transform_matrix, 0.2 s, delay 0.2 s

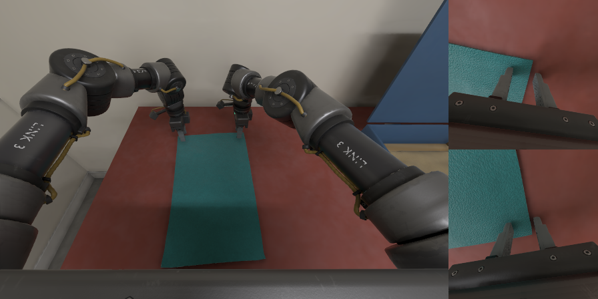R 665 -65 13, -4 3 -100, 100 6 -4, 37. L 648 179 13, -4 -4 -100, 100 7 -4, 37. Base. Head 0 52. Camera 126 0 578, 62 0 -79, 0 -100 0
right matrix: -0.063 0.997 -0.043 0.665 0.997 0.064 0.030 -0.065 0.033 -0.041 -0.999 0.013; gripper: 0.037
left matrix: -0.067 0.997 -0.041 0.648 0.997 0.065 -0.038 0.179 -0.036 -0.043 -0.998 0.013; gripper: 0.037
base: 0.000 0.000 0.000
head: -0.002 0.907

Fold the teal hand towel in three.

right matrix: -0.063 0.997 -0.043 0.665 0.997 0.064 0.030 -0.064 0.033 -0.041 -0.999 0.010
left matrix: -0.067 0.997 -0.041 0.647 0.997 0.065 -0.038 0.179 -0.035 -0.043 -0.998 0.009
